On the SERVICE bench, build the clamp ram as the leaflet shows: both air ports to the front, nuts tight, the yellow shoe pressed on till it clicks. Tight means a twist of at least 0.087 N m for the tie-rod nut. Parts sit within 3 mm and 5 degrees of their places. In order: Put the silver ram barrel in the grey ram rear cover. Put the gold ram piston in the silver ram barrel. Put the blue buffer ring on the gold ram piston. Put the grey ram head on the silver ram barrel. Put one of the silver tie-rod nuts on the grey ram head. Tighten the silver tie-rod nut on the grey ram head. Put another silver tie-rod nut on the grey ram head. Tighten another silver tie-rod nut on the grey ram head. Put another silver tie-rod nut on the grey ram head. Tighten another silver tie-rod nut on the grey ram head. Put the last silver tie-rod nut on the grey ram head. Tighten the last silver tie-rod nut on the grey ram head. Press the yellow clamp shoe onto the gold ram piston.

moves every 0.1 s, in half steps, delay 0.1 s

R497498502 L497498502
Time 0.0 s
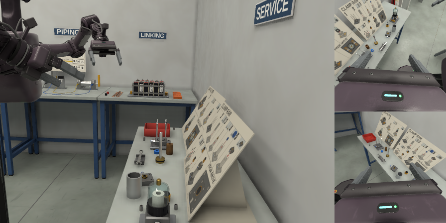C512 R432521443562550561577476441110e324524418 L434515556533566432410501457110e367500654

B503501497
B511505491
B522510482
B533514473
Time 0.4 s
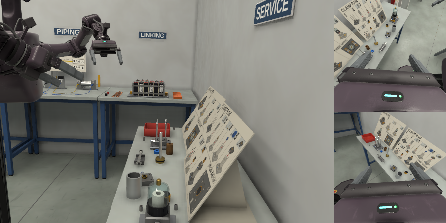C512 R432521443564549559576476439110e325524422 L438514556531566432408501460110e374500656

B542517466
B548519462
L503502500 B551520459
B551520457
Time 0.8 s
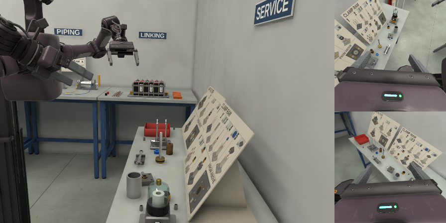C512 R441521446570550551568476431110e331524437 L460515558522566428404501471110e406500664

B549519458
R493498498 B545518463
B539516468
B531512474
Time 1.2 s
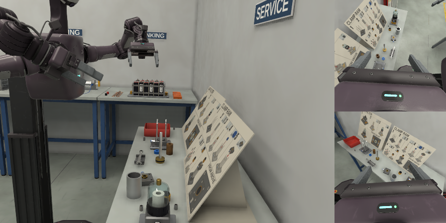C512 R448521447575550543560476423110e337524451 L480515556514566426402501482110e439500668

B521508482
B510504492
hold
hold
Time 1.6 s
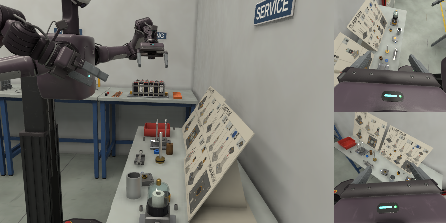C512 R450521447577550540557476421110e339524455 L485515554511566426401501486110e449500668

hold
hold
hold
hold
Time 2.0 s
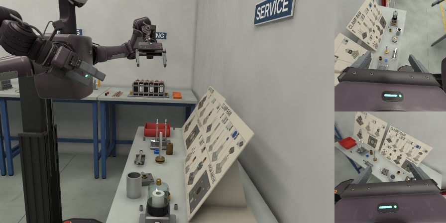C512 R450521447577550540557476421110e340523454 L485515554511566426401501485110e449500668

hold
hold
R497498502
R503504500500502503500
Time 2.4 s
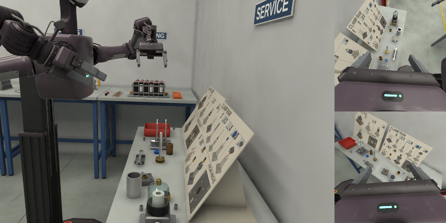C512 R449521447577550540557476421110e340524454 L485515554511566426401501485110e449500668

R515516496500506510500
R527532492502512519500
R537548489501518527500e531476461
R542562486500524533500e539472455 L498500501
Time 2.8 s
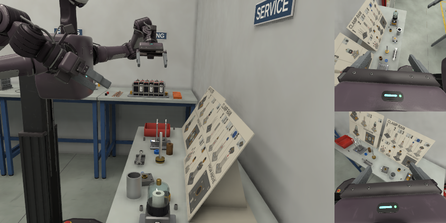C512 R455528445572560534553484417110e343520449 L485515554511566426401501485110e449500668

R546574485497528535500e548468451
R548582484494532538500e556466452
R545588483488536537500e567464449
R541590484484538535500e575468453
